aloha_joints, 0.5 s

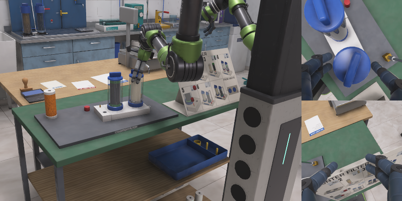R joints 12 -4 136 37 -93 97, 512 -247 367, 55 -16 -82, -28 -96 0, 55, tips 0 -37 145, 12 35 146, -12 35 146. L joints -17 -3 108 3 -62 152, 517 119 185, 17 21 -96, 78 -63 0, 77, tips 0 48 146, 12 -47 147, -12 -47 146. Torso joints 835. Base. Camera -613 861 605, 75 -55 -37, -58 -82 4
[-0.297, -0.057, 1.883, 0.051, -1.081, 2.652, 0.61, 0.000, 0.048, 0.146, 0.012, -0.047, 0.147, -0.012, -0.047, 0.146, 0.202, -0.067, 2.368, 0.652, -1.621, 1.695, 0.44, 0.000, -0.037, 0.145, 0.012, 0.035, 0.146, -0.012, 0.035, 0.146, 0.835, 0.000, 0.000, 0.000]

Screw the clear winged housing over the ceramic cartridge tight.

[-0.297, -0.058, 1.884, 0.051, -1.080, 2.652, 0.51, 0.000, 0.040, 0.146, 0.012, -0.039, 0.147, -0.012, -0.039, 0.146, 0.201, -0.067, 2.368, 0.652, -1.621, 1.695, 0.44, 0.000, -0.038, 0.145, 0.012, 0.035, 0.147, -0.012, 0.035, 0.146, 0.835, 0.000, 0.000, 0.000]
